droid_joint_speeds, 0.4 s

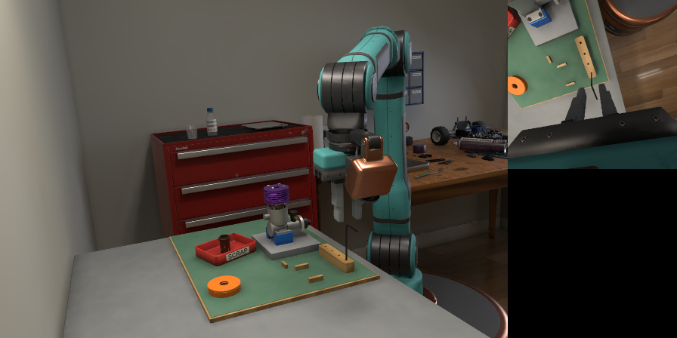R joints -49 -2 104 -2 82 -37, 437 412 126, -1 -8 -100, -100 7 1, 24. Camera 803 1072 372, -28 -94 -20, -95 30 -8

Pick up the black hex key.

[0.00, 0.02, 0.08, -0.01, -0.09, -0.07, 1.00]
